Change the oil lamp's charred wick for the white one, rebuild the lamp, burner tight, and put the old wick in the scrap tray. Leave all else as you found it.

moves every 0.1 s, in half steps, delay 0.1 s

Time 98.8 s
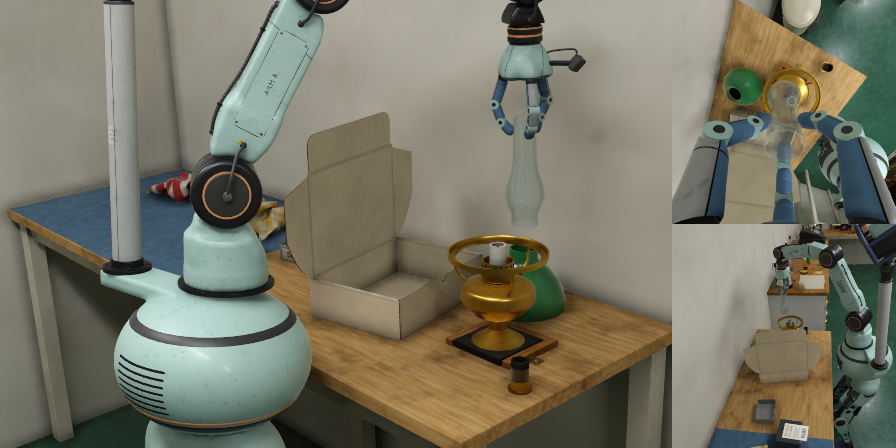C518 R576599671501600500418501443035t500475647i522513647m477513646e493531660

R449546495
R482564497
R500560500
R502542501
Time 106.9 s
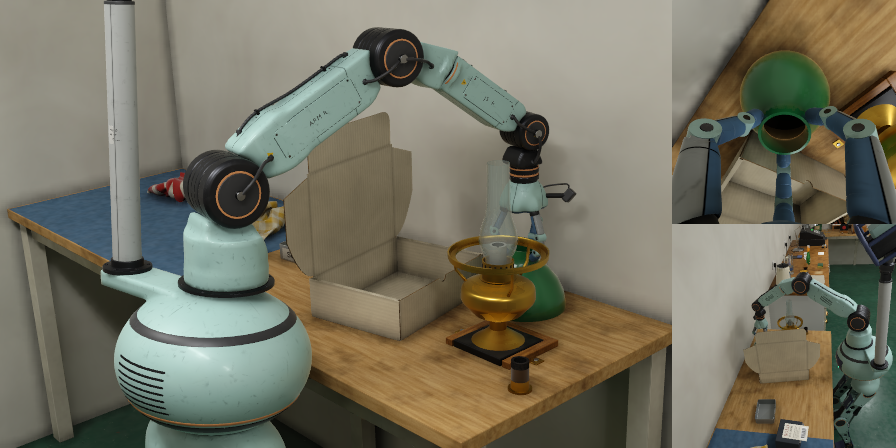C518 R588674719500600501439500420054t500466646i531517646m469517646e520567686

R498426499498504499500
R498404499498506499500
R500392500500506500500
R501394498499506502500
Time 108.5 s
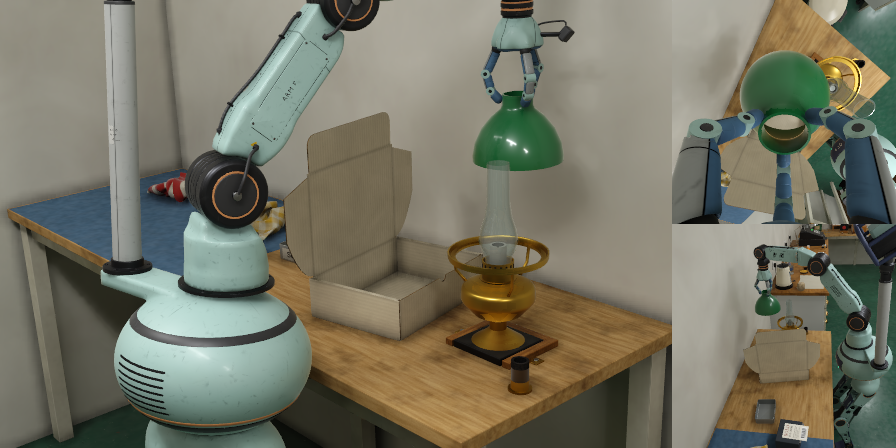C518 R581590704501600500425501434054t500466646i531518646m469517646e501540673

R470428432500508500500
R465446423500508500500
R460466412499508502500
R460488409499508502500
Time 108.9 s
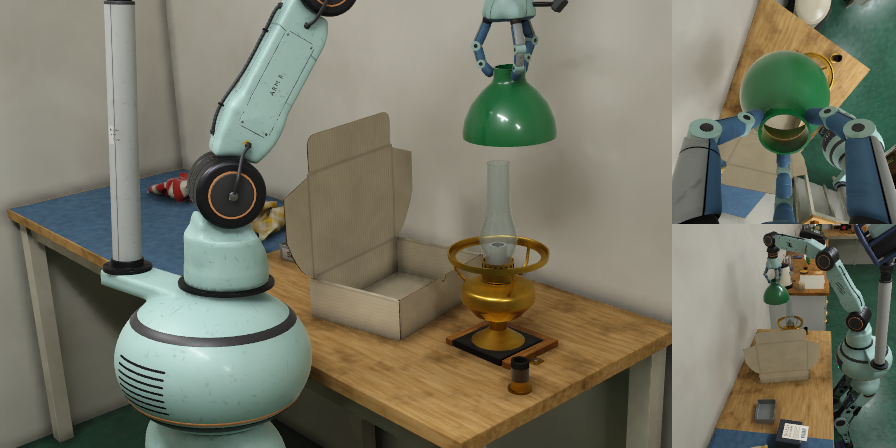C518 R574576688501600500421501439054t500466646i531518646m469517646e494533666

R465520415499506502500
R470552429500504500500
R482580457
R493594483
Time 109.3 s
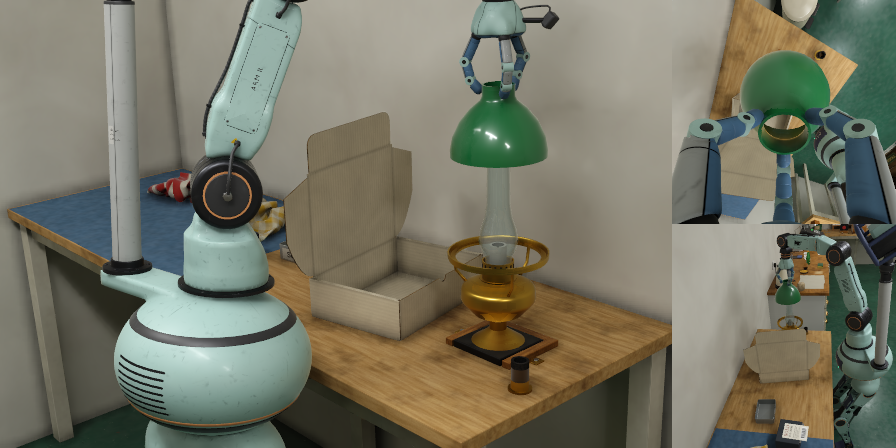C518 R567583671500600501418501442054t500466646i531518646m469517646e482526659

R500596497
R502588501i483492494m517493494
R500570500
R498554499
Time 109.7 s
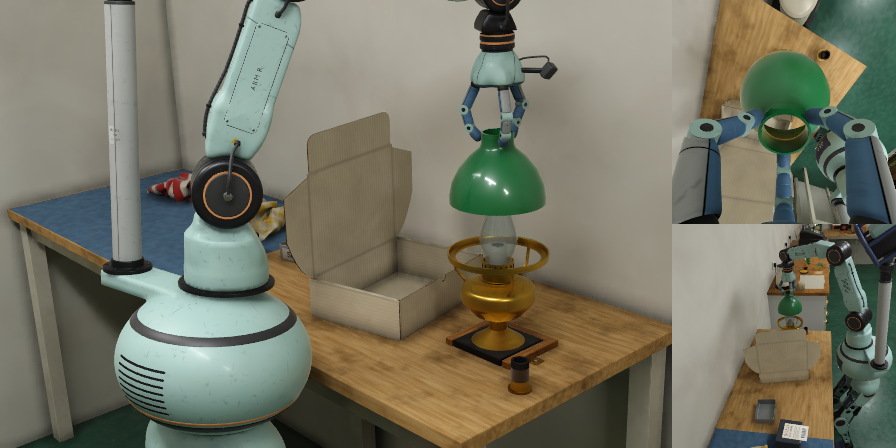C518 R566604671500600501419500442054t500466646i531518646m470517646e481526659

R500544500
R499544502
R499546502
R500544500
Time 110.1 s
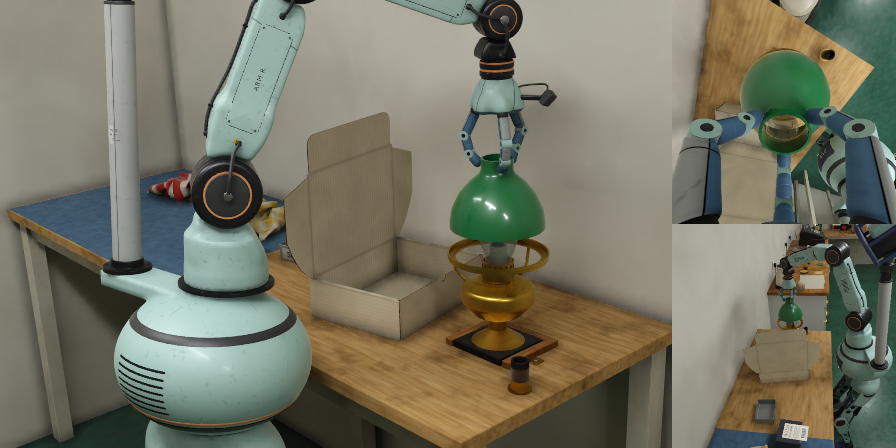C518 R566615671500600500418500442054t500466646i531518646m470518646e483527659

R500538500
R500532500
R500520500
hold
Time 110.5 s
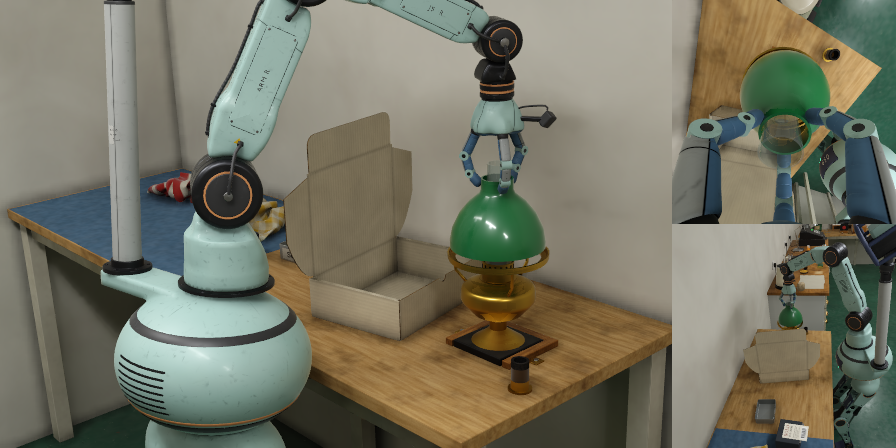C518 R566623670500600500418500442054t500466646i531518646m470518646e486528660

hold
hold
R499498502
R500502503
R502506501
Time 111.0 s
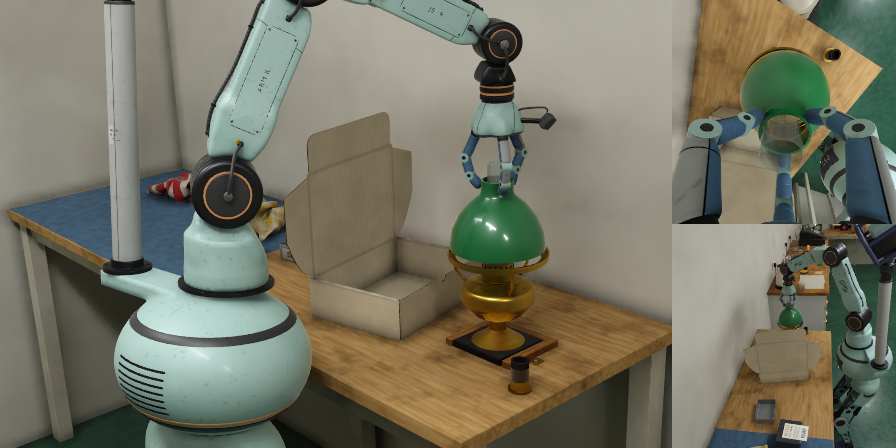C518 R566623671500600500418500442054t500466646i531518646m470518646e486528660

R500508500
R500508500
R500508500
R500508500
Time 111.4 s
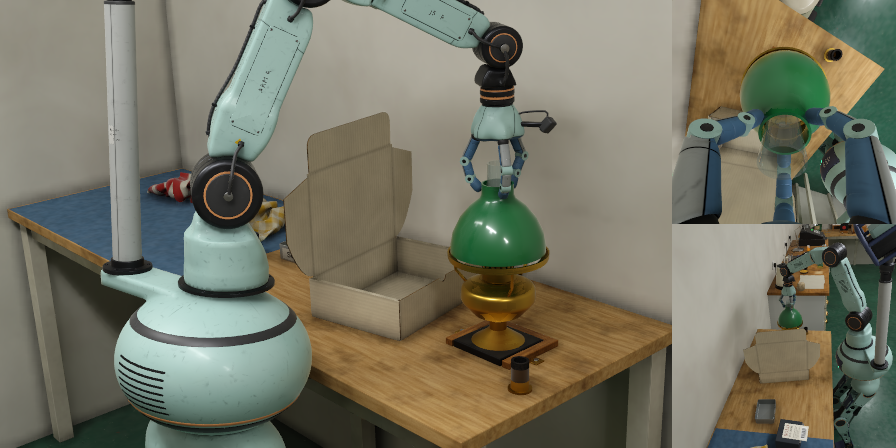C518 R567625671500600500419500442054t500466646i531518646m470518646e487528660

R498508499
R498508499
R500508500
R500508500
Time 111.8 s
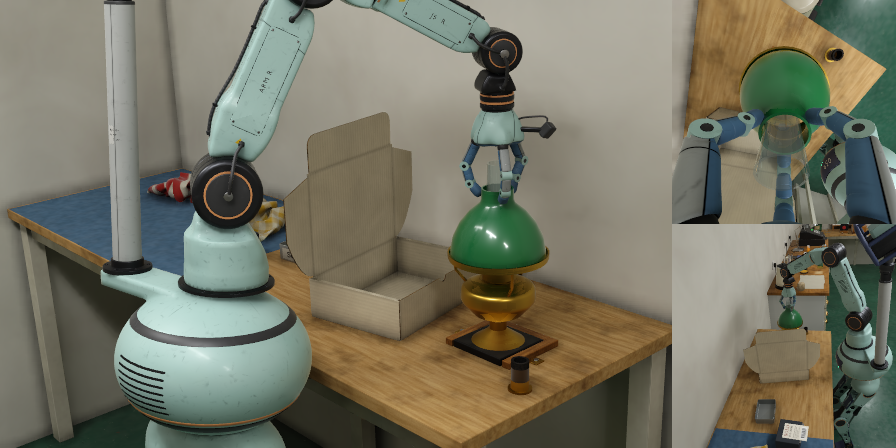C518 R566628671500600500418500442054t500466646i531518646m470518646e488529660

R500498500t500511497i482492494m516491494
hold
hold
hold
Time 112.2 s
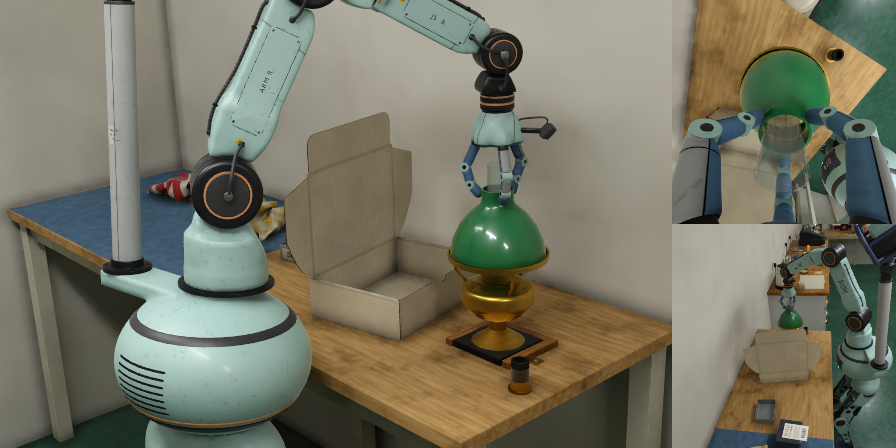C518 R567628671500600500418500442054t500466646i531518646m469517646e488529660

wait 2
R500500500t500508498i486494496m513494496
Rt500503499i495498499m504498499
Rt500499500i501500500m499500500
Rt500497500i503501500m498501500
Rt500495500i504502500m496502500
Rt500492500i506504500m494504500
Ri504503500
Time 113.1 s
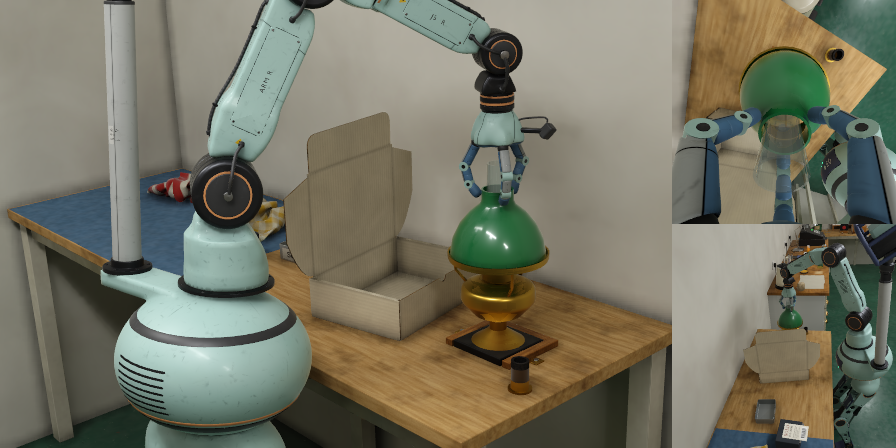C518 R566628671500600500418500442063t500461646i535520646m466519646e488529660

hold
Rt500499501m499501501
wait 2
R499478502
R499454502
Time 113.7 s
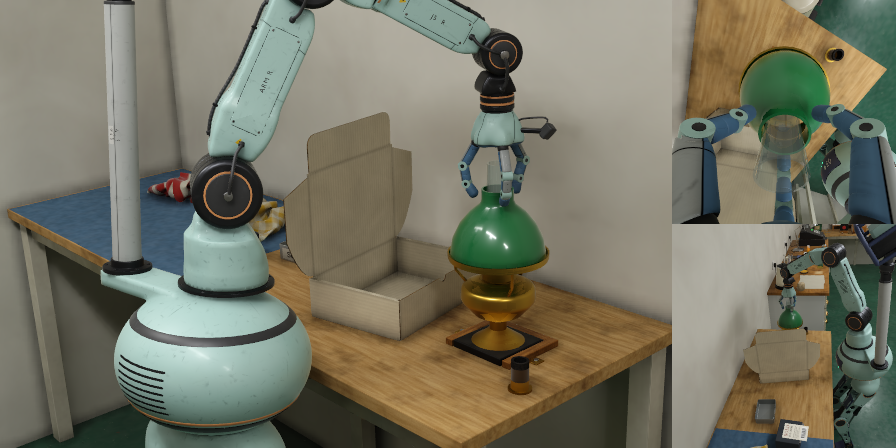C518 R566628671500600500418500442072t500456647i538522646m462522647e488529660

R498426499
R499410492499502502500t500501500i499499500m501500500
R502420467499508502500t500505499i495497499m506497499
R504442439500514500500t500504500i497498501m504498500
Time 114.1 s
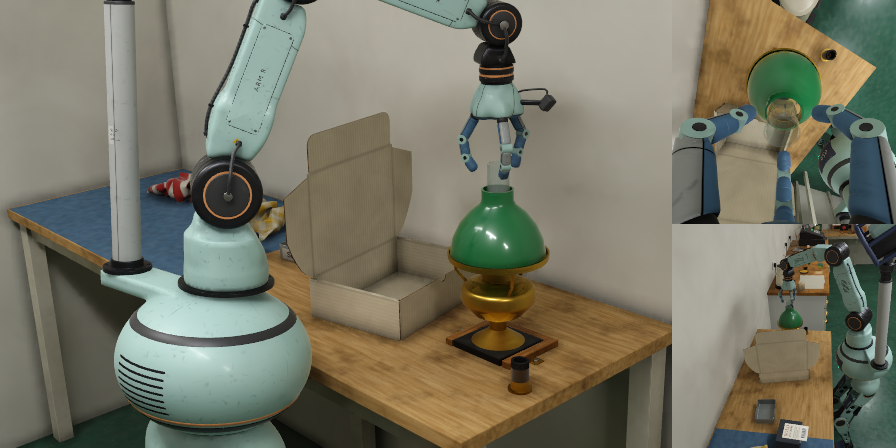C518 R566613670500600500418500442071t500456647i538522646m462522647e483526659

R506478413500520500500t500505499i495497499m506497499
R508510400499524502500t500503500i498498500m502499500
R507540404499526502500t500504499i495497499m505497499
R506564416498524499500t500503501i497499501m502498501
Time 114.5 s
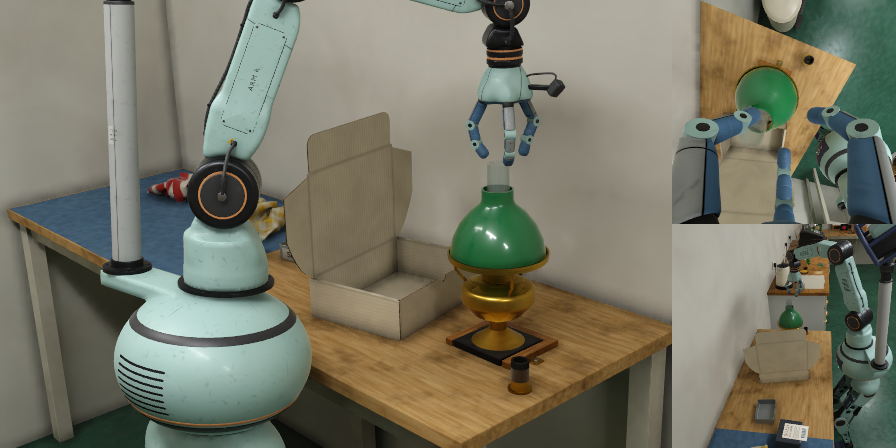C518 R567607653500600500411500455060t500462646i533519646m468519646e483526654

R506578423498524499500t500503500i496498500m505497500
R504582429500524500500t500503501i498499501m502499501
R504592439498522499500t500504499i495497499m505497499
R504600454498516499500t500501500i500500501m501500500
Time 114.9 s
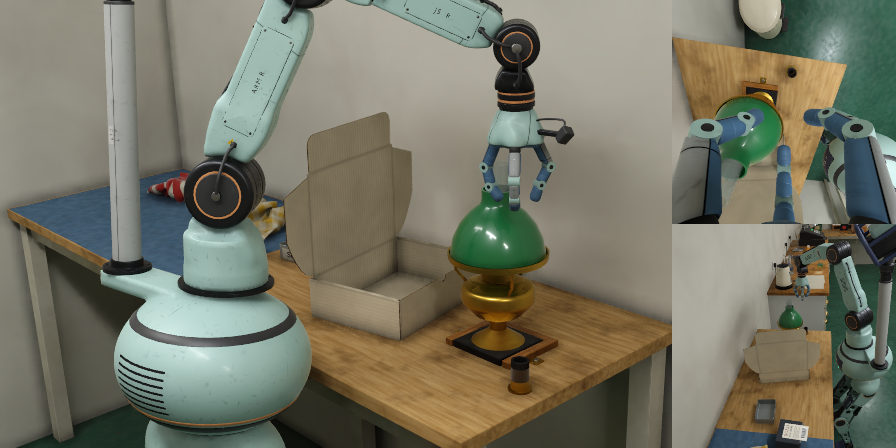C518 R569623635500600501404500473051t500466647i529517646m472516646e489528649

R503606472498508499500i501500500m499501500
R502608487
R501610498
R500606500
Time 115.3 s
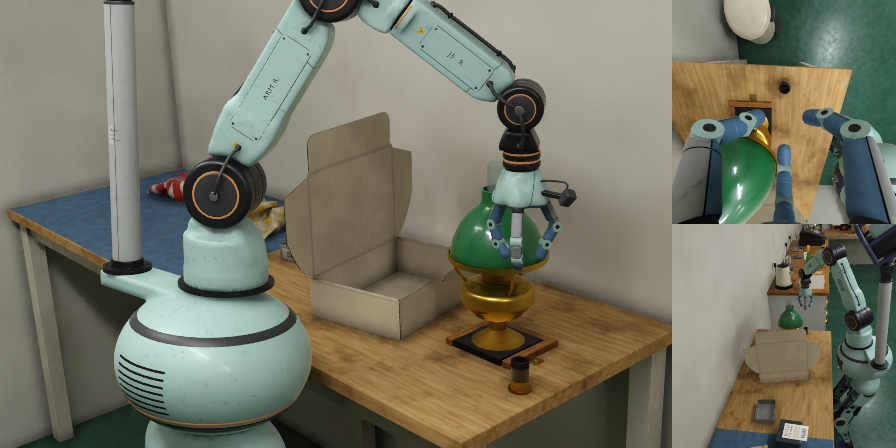C518 R569646628500600500402500480049t500467646i528516646m472516646e499534646

R500608500
R500602500
R500578500
R500552500
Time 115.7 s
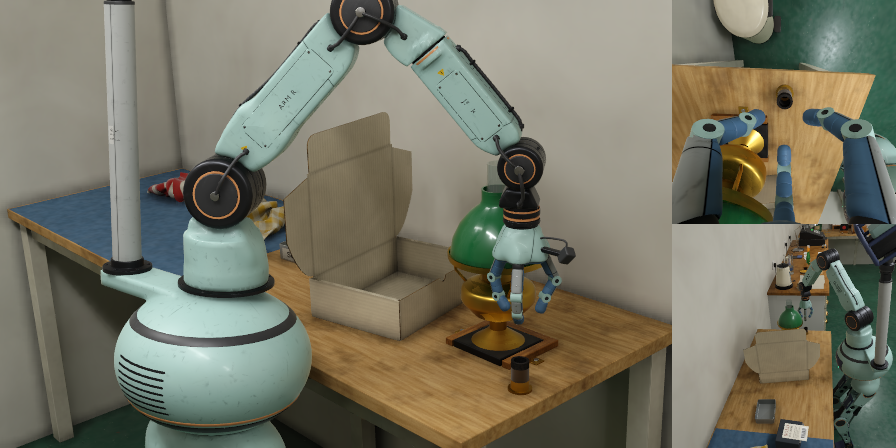C518 R569669628500600500402500480050t500467646i529516646m472517646e511543644

R499526502
hold
hold
hold
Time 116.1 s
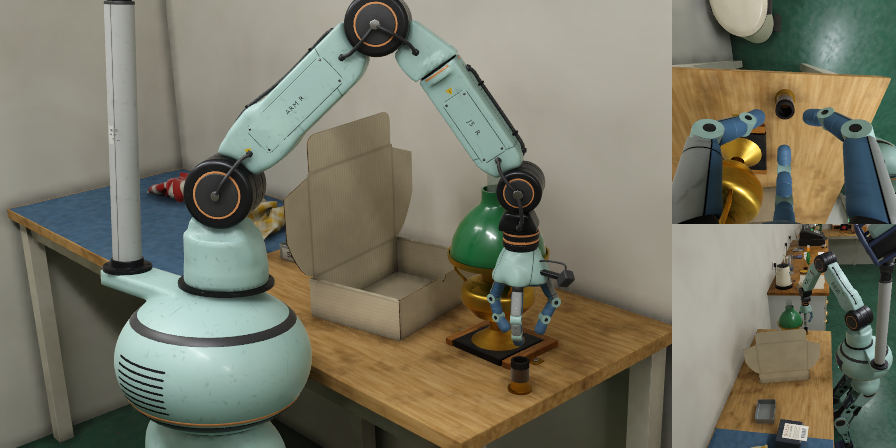C518 R569676628500600500402500480050t500467646i529516646m472517646e515547643

R500514500
R500530500t500501500i499500500m501499500
R500546500t500504499i495497499m505497499
R498554499t500501500i499500500m500499500
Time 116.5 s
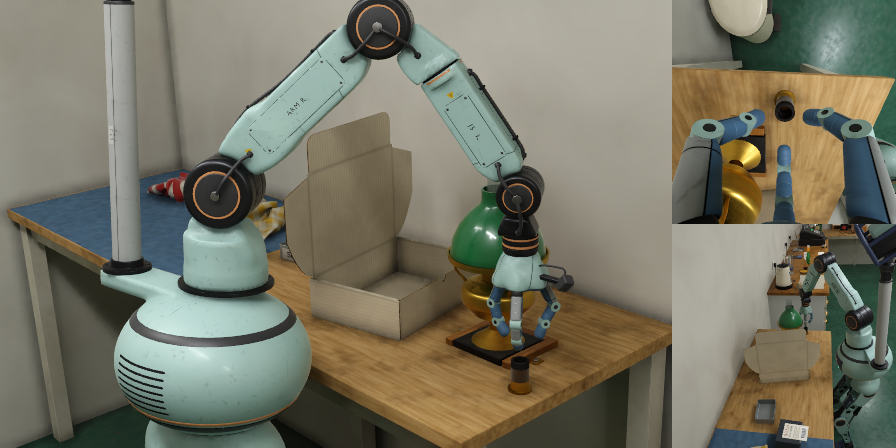C518 R569679628500600500402500480050t500467646i529516646m472517646e517549643

R498548499m499500500
R500538500
R500530500
R498524499t500499500
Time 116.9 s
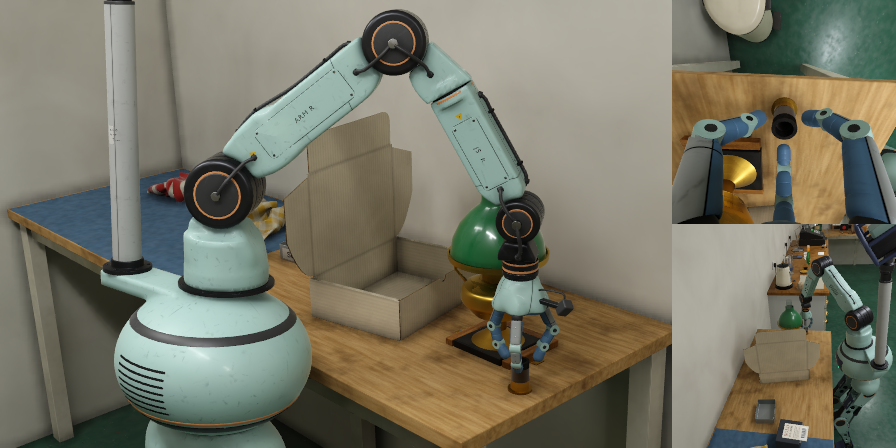C518 R569690628500600500402500480047t500469646i527516646m473515646e522555642

hold
R500502500
R500500500
Rt500511500i490494500m510495500
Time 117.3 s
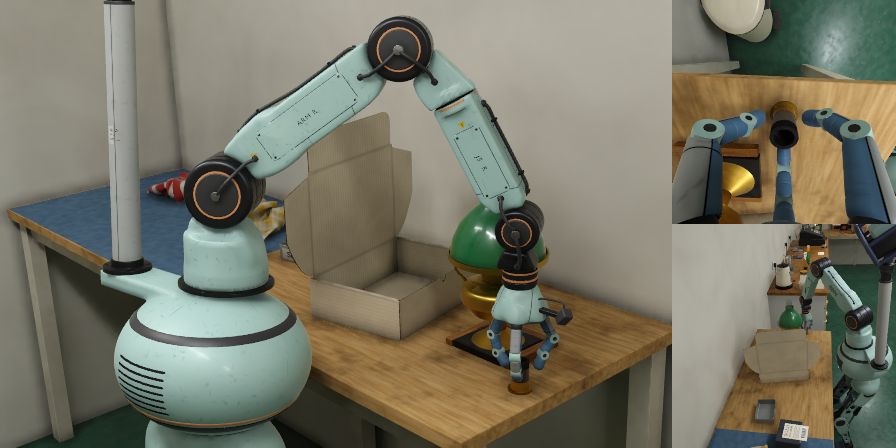C518 R569693628500600500402500480048t500468646i527516646m472516646e523557642

hold
Rt500512500i490494500m510494500
Rt500503500i498499500m502499500
Rt500503499i495497498m504497498
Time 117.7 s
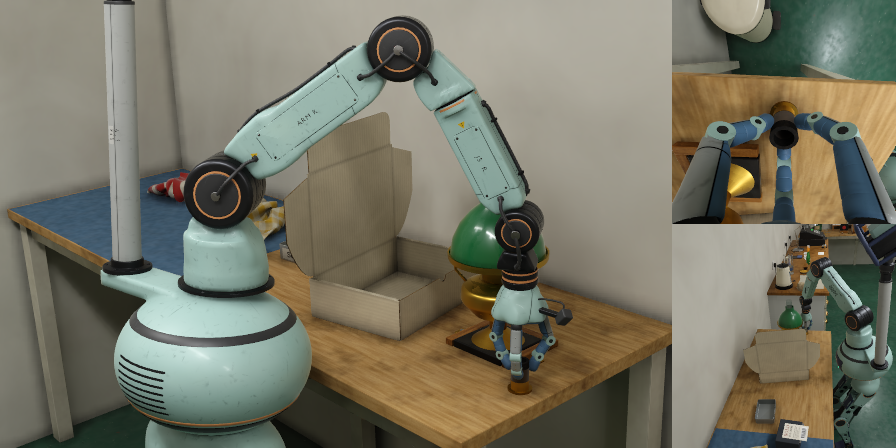C518 R569693628500600500402500480027t500479647i519511647m481511647e524557642

Rt500506496i491495495m509495495
Rt500508496i489494494m510494495
Ri490494495
Ri491494496
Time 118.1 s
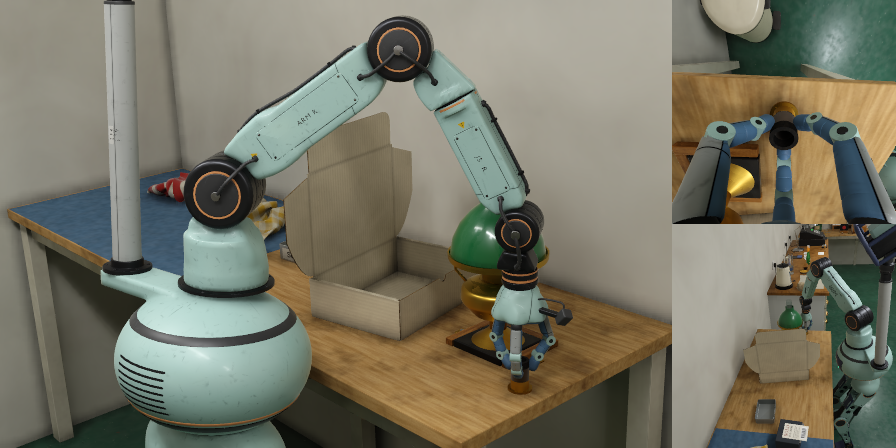C518 R569693628500600500402500480025t500479646i517510646m482510646e524557642

hold
hold
R500482500
R500460500
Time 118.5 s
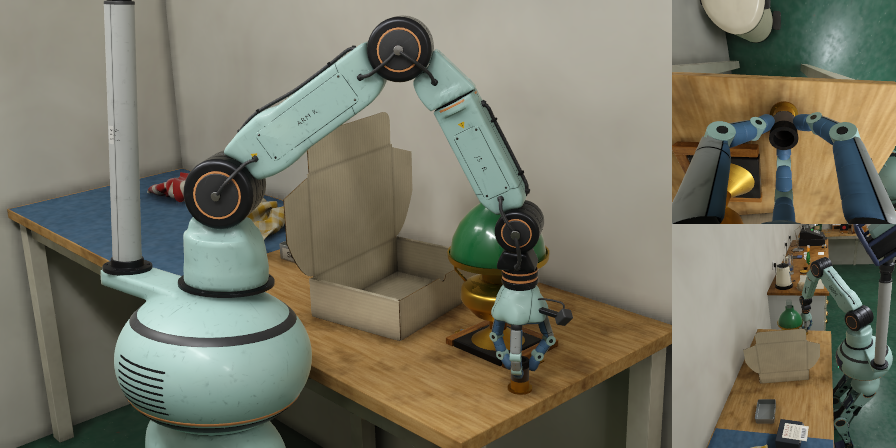C518 R569693628500600500402500480025t500479646i518510646m482510646e524557642

R500436500
R500416500
R500404500
R500396500
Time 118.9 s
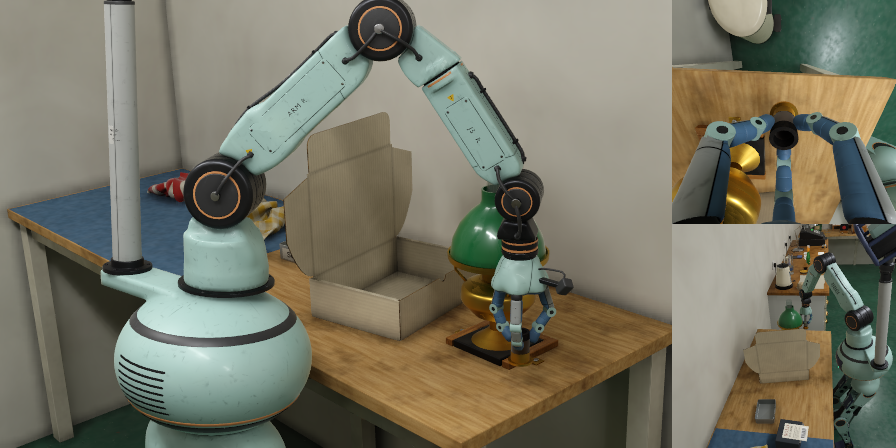C518 R569677628501600500402501480025t500479646i518510646m482510646e517549643

R500394500
R499394502
R495396511500498503500
R489400522500492503500
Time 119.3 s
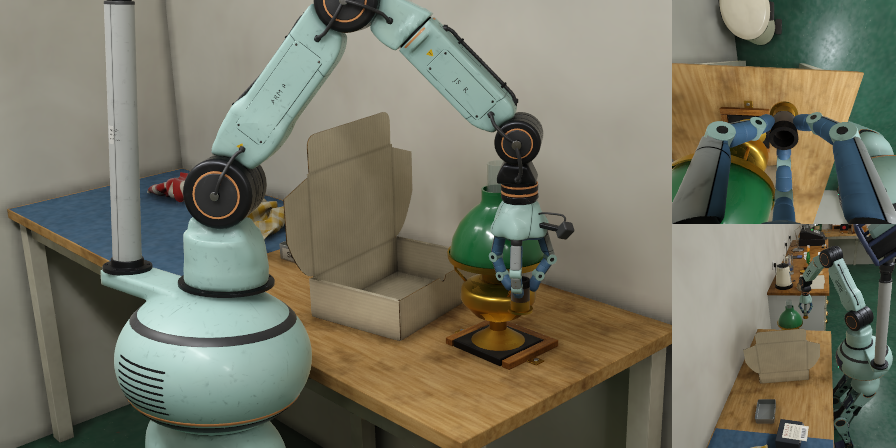C518 R568653628501600500402501480025t500479646i518510646m482510646e504537645

R483404534500486500500
R476406544500482500500
R473414552500480503500
R472416556500480503500
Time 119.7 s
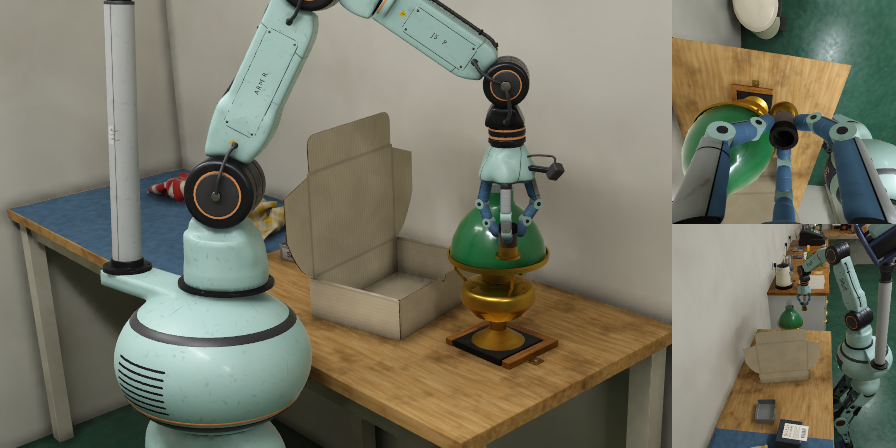C518 R564632637501600500405500469025t500479646i518510646m482510646e490529650

R469420559500480500500
R465424566500480500500
R460436572502480501500
R458450578502480501500
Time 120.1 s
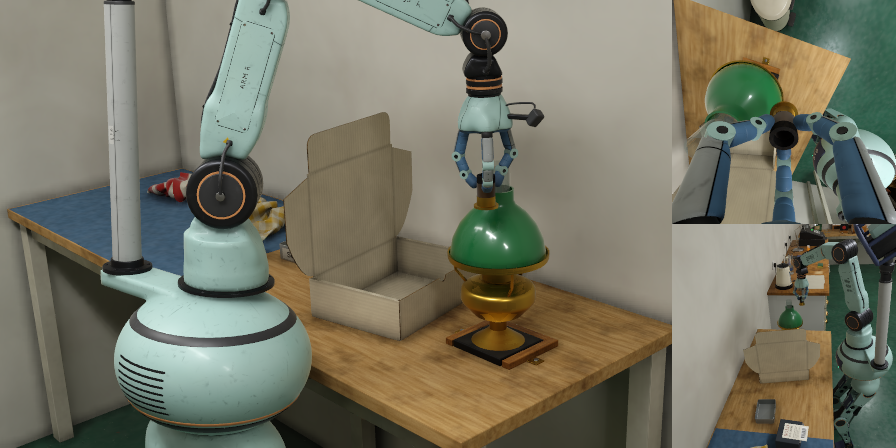C518 R557615651501600499411500454025t500479646i518510646m482510646e476523654

R456464584502480501500
R453472592502478501500
R450476593500480503500
R450478593502480501500
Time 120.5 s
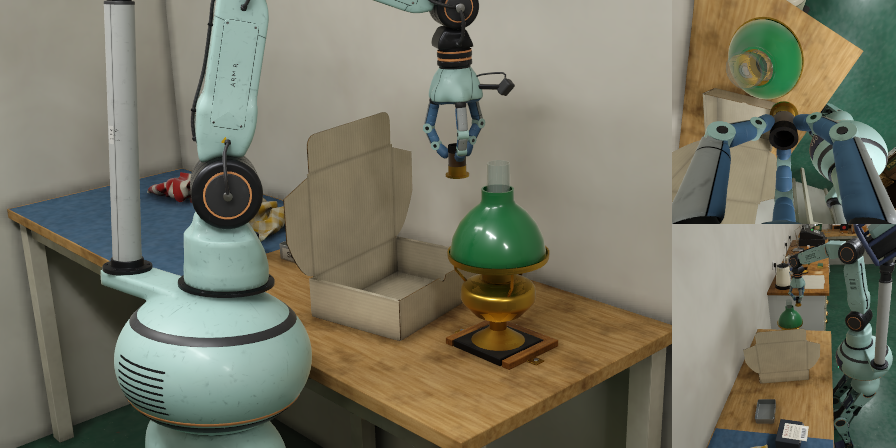C518 R547607670501600499420500441025t500479646i518510646m482510646e465521656

R452480594502480501500
R452480594502480501500
R451480595502480501500
R450478593502480501500
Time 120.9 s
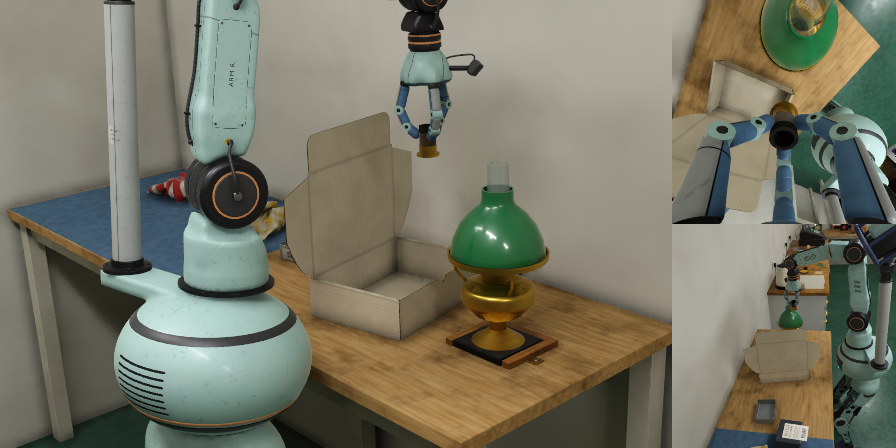C518 R536602690500600499430500429025t500479646i518510646m482510646e458520656

R450478593502480501500
R453480592502480501500
R452480594502480501500
R451480595503480502500
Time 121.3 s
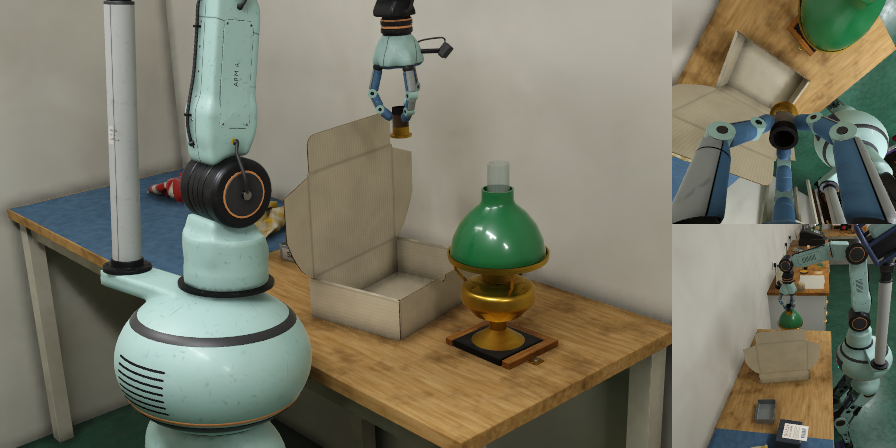C518 R525597710501600499441500419025t500479646i518510646m482510646e457520657

R452480594503480502500
R452480594502480501500
R451480595502480501500
R451484595502480501500
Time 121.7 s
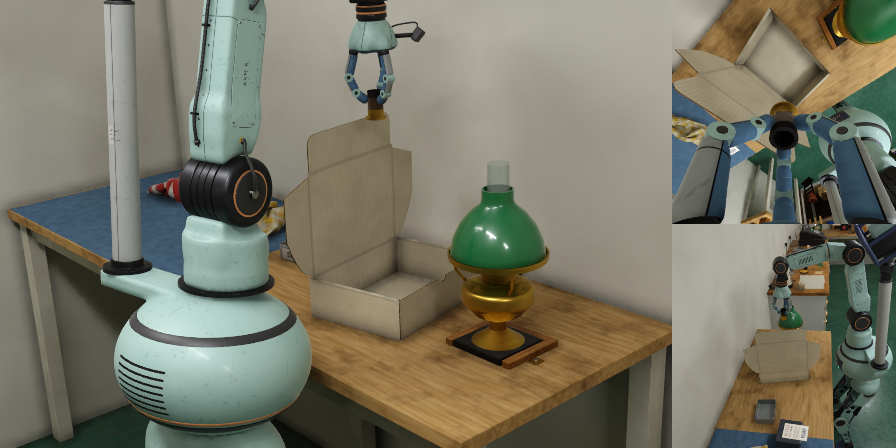C518 R514592731500600499455500411025t500479646i518510646m482510646e460521662

R452490594502480501500
R451496595502480501500
R450510593502480501500
R452524591502480501500
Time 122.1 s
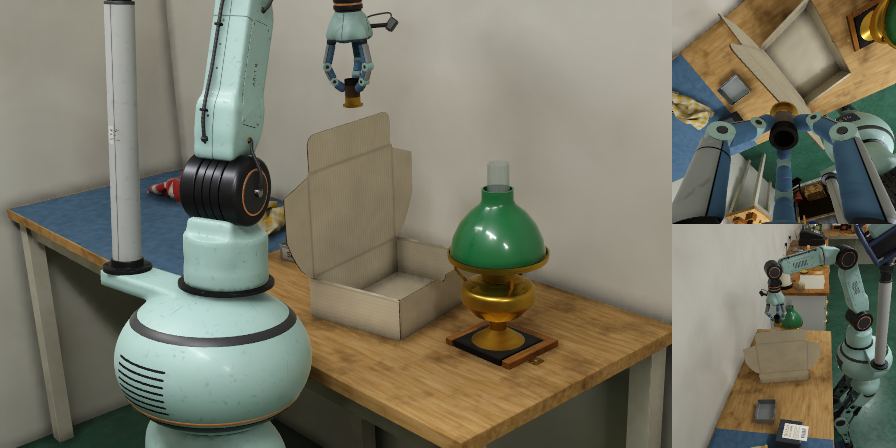C518 R503590752500600500469500405025t500479646i518510646m482510646e464524673

R458550578502480501500
R465572566502478501500
R471584558502478501500m510496496
R473588554502480501500
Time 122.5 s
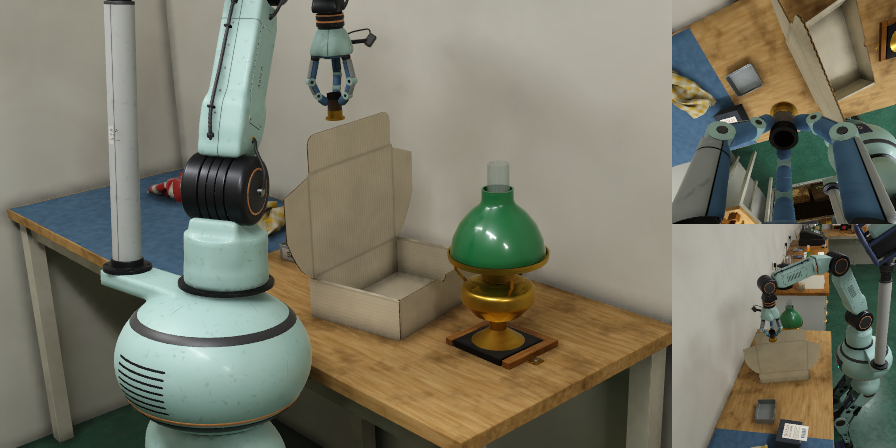C518 R495602768500600500485500401025t500479646i518510646m482510646e465529686

R473588552500480500500
R473592552501480498500
R474592550503480500500
R474590546502480501500
